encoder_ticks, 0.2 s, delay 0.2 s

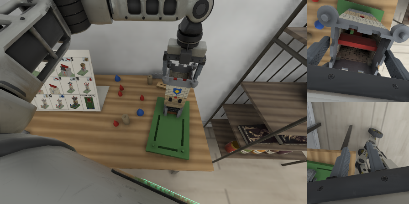R joints 52 86 -43 132 -86 98 100, 300 -330 240, 0 0 -100, -81 -59 0, 33. L joints 99 20 -96 86 99 -88 75, 469 50 241, 0 0 -100, 16 -99 0, 104. Torso joints 461. Base. Head 20 53. Camera 110 25 526, 57 21 -79, 34 -94 0
2638,3027,1560,3551,1073,3169,3181,33,3174,2272,959,3029,3170,1046,2900,104,461,0,0,2048,2276,2647

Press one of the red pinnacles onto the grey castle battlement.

2638,3028,1560,3552,1074,3168,3181,33,3186,2272,969,3024,3181,1030,2897,104,461,0,0,2048,2274,2647
